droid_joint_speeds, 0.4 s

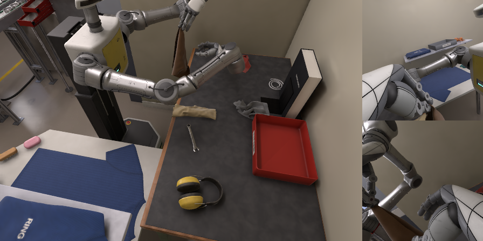R joints 80 20 -39 57 143 -97 12, 566 83 1194, -96 11 -26, 12 99 0, 40, tips 14 23 134, 25 79 136, 7 79 135, -11 79 131. L joints 75 53 -19 105 137 -91 -1, 471 106 1302, -40 -20 -90, 4 97 -24, 0, tips 18 -45 135, 28 -52 135, 6 -53 136, -11 -52 132. Torso joints 718. Base. Camera 687 -881 1820, -14 61 -78, 98 22 -1

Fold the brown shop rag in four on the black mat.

[0.00, 0.00, 0.00, 0.00, 0.00, 0.00, 0.00, 0.62, 0.000, 0.000, 0.000, 0.000, 0.000, 0.000, 0.000, 0.000, 0.000, 0.000, 0.000, 0.000, 0.00, 0.00, 0.00, 0.00, 0.00, 0.00, 0.00, 1.00, 0.000, 0.000, 0.000, 0.000, 0.000, 0.000, 0.000, 0.000, 0.000, 0.000, 0.000, 0.000, 0.000, 0.000, 0.000, 0.000]
